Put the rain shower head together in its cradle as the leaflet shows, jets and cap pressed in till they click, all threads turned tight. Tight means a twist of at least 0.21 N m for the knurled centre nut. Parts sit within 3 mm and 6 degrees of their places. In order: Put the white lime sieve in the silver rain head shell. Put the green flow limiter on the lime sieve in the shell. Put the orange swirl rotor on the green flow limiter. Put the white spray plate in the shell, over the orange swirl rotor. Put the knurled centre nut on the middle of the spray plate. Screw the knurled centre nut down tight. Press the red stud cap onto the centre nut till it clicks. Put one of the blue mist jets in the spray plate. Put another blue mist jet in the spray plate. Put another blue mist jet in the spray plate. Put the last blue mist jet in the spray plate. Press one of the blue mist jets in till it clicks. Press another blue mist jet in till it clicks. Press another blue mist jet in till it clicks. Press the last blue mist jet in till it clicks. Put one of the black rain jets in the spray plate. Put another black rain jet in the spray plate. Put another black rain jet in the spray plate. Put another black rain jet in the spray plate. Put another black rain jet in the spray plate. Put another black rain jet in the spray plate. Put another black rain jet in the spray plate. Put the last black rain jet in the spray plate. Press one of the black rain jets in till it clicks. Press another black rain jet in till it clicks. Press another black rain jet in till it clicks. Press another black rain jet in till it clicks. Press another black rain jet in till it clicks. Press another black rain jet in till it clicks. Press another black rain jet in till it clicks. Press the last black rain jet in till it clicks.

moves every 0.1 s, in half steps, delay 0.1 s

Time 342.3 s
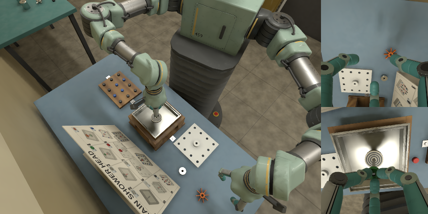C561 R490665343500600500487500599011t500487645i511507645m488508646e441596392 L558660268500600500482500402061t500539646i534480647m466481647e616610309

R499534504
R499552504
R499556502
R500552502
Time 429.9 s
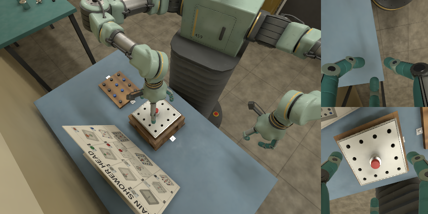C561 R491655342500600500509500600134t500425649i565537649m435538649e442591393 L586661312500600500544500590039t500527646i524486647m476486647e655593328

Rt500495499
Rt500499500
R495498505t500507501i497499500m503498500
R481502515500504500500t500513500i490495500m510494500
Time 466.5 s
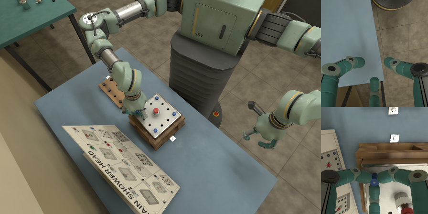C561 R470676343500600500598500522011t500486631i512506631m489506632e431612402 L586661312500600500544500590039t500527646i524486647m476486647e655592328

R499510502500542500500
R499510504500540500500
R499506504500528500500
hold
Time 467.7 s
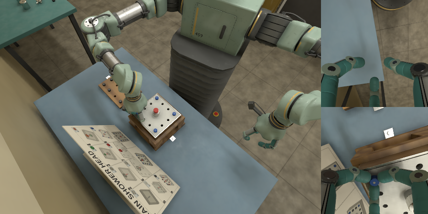C561 R471678343500600500600500495015t500484632i513507632m486507633e432616402 L586661312500600500544500590039t500527646i524486647m476486647e655592328

Ri502501500
Rt500499500m499501500
R500494502
R500478502i501501501m499501501
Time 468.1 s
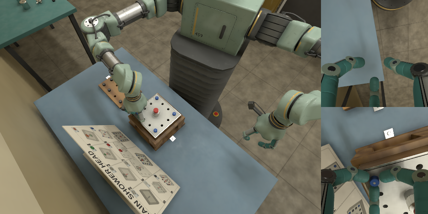C561 R470678343500600500600500495019t500482631i515509631m485508632e431616402 L586661312500600500544500590039t500527646i524486647m476486647e655592328

R500462502t500499501
R500452502i501501501
R499456502m499501500
R499470502
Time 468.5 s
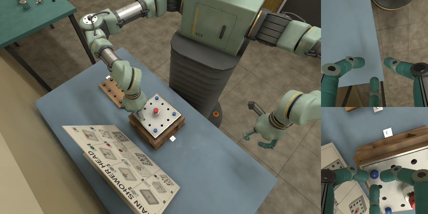C561 R471674343500600500600500495021t500481632i516509632m484509633e431613402 L586661312500600500544500590039t500527646i524486647m476486647e655592328

Ri501500500
hold
hold
Rt500506504i493496502m507496502
Rt500508508
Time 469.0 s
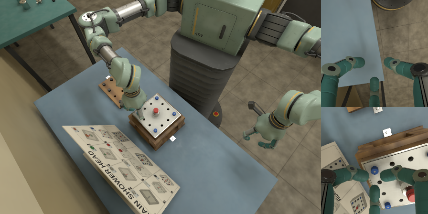C561 R470670343500600500600500495022t500481632i517509632m483510632e431610402 L586661312500600500544500590039t500527646i524486647m476486647e655592328

Rt500508507i493496502m507496502
Rt500511502i493496501m507496501
Rt500512499i492496501m507496501
Rt500509499i492496500m507496500
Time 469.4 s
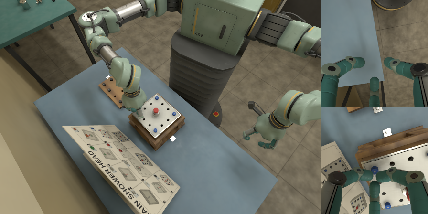C561 R470670343500600500600500495007t500489640i510506635m490506635e431610402 L586661312500600500544500590039t500527646i524486647m476486647e655592328

Rt500505500i493496500m507495500
Rt500504499i493495500m507495500
Rt500504499i494496501m507496501
Ri495497501m505497501
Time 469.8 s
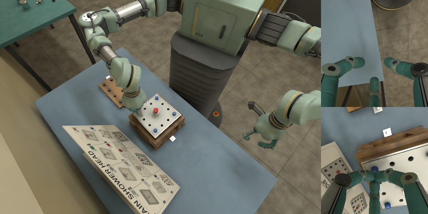C561 R470670343500600500600500495000t500494643i506504639m494504639e431610402 L586661312500600500544500590039t500527646i524486647m476486647e655592328

Rt500504499i497499502m503498502
Rt500502501i498500503m501499503
Rt500500502i500500503m500500503
Rt500500501i500500502m500500502
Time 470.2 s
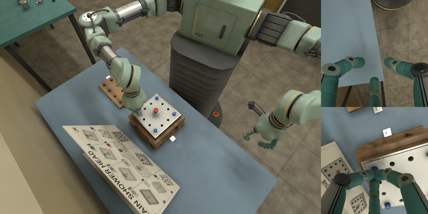C561 R470670343500600500600500495000t500492645i507504644m493504644e431610402 L586661312500600500544500590039t500527646i524486647m476486647e655592328

R501502504
R501512504
R501520504
R499526502
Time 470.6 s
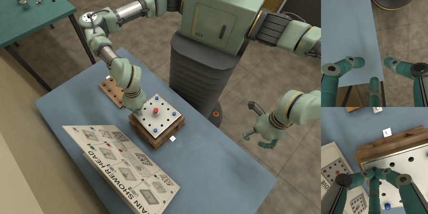C561 R471671343500600500600500495001t500491647i508504647m493504647e431611402 L586661312500600500544500590039t500527646i524486647m476486647e655592328

R499522502
R497522505i498500500m500501502
R497508505t500502500i497500500
R499486502i495500499m499502503
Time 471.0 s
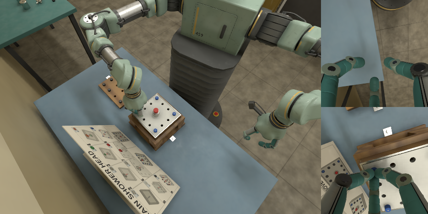C561 R471672343500600499600500495001t500491647i508504647m494503645e431612402 L587661312500600500544500590039t500527646i524486647m476486647e655592328

R519472483t500503499i494500498m499503503
R554470449t500501499i496500498m498503503
R584474421i499499499m500500499
R598488410500500500500i501499500m501498498
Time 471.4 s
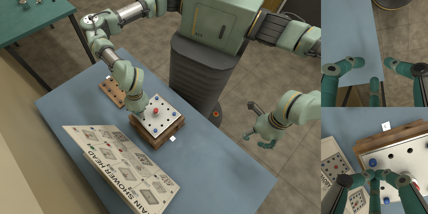C561 R475669338500600500600500495001t500492647i506505647m491506649e434610399 L586661312500600500544500590039t500527646i524486647m476486647e654592328

R588500418m502498498
R566508438
R539514462m501499499
R517520484
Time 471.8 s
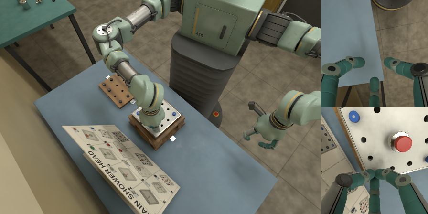C561 R489669324500600501600500495001t500492647i507505647m492505648e448610384 L587661312500600500544500590039t500527646i524486647m476486647e655592328

R503524497
R500526502
R501522504m501500500
R499522504i499499499
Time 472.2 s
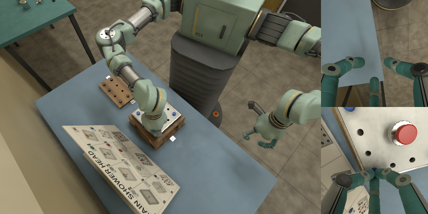C561 R491672323500600499600500495001t500492647i508504647m493504646e451612382 L586661312500600500544500590039t500527646i524486647m476486647e654592328

R499508506i498499498
R500486508i497499498m500502502
R518472527t500502500i495499498
R553468560i496499499m500503503
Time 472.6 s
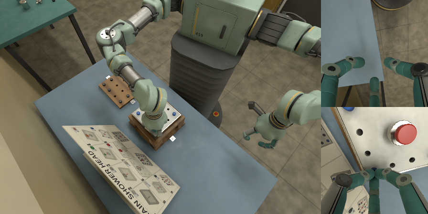C561 R491672323500600500600500495001t500491647i507504646m493504647e451612382 L586661312500600500544500590039t500527646i524486647m476486647e654592328

R584474587t500501500i499500500m501500500
R597488601i500499500m501499498
R587500591i500499500
R563508568
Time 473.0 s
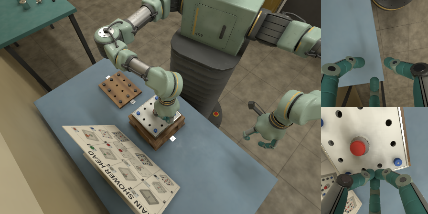C561 R504668336500600499600500495001t500492647i507504647m492505648e450611382 L587661312500600500544500590039t500527646i524486647m476486647e655592328

R539514542
R519520522
R507524511
R501526504
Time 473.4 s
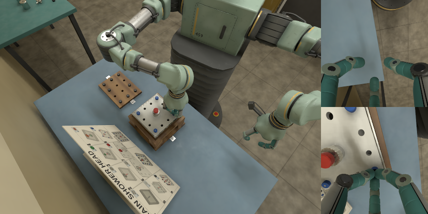C561 R511671343500600500600500495001t500492647i507505647m492505647e451614381 L586661312500600500544500590039t500527646i524486647m476486647e654592328

R499522504m501499500
Rm502498499
R497506505i498498499m503497499
R495484505m504496499
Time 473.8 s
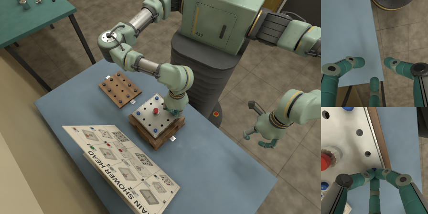C561 R511672343500600499600500495001t500492647i507505647m492505647e452615381 L587661312500600500544500590039t500527646i524486647m476486647e654592328

R475472526t500500499i498497498m505495498
R444468558i497497498m506494497
R415476587t500500499i499499500m504497498
R404490600t500501500i499501500m501500499
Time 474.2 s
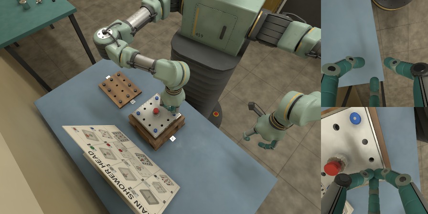C561 R506669348500600500600500495000t500490647i507503646m493502647e448613384 L587661312500600500544500590039t500527646i524486647m476486647e654592328

R414500592i500501500m500501500
R436508568m500501500
R460514542
R480520521
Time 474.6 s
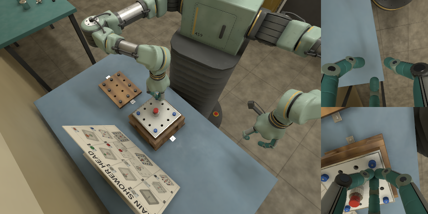C561 R493669361500600499600500495001t500491647i508504647m493503647e434613399 L586661312500600500544500590039t500527646i524486647m476486647e655592328

R494524510i499500500
R499528504
R499524504m500501500
R497522505
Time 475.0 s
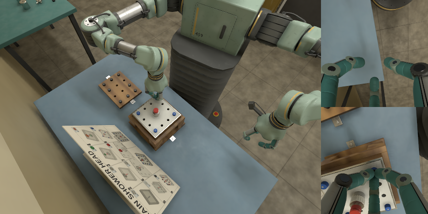C561 R491672363500600499600500495001t500491647i508504647m494503646e432615402 L587661312500600500544500590039t500527646i524486647m476486647e655592328

R497508505t500502500i497500499m498503502
R497490505i496499499m498504503
R497480505t500503499i495499498m498505503
Rt500502499i494497497m498505503
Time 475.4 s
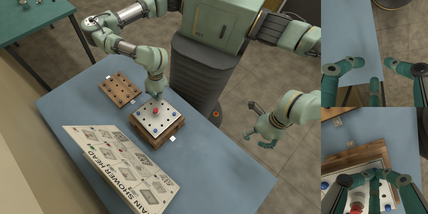C561 R491672363500600499600500495001t500492647i508505647m493504646e432615402 L587661312500600500544500590039t500527646i524486647m476486647e654592328

Rt500500499i498499499m500501500
Ri500499500m501497499
Ri501499500m502496498
hold
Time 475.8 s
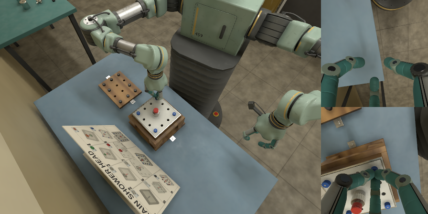C561 R491670363500600500600500495002t500492646i506504647m491506648e432614402 L587661312500600500544500590039t500527646i524486647m476486647e655592328

R499494502t500489501i506503494m496502493
R493480506t500480495i511506486m490506485
R485468514t500480489
R456484539t500486486
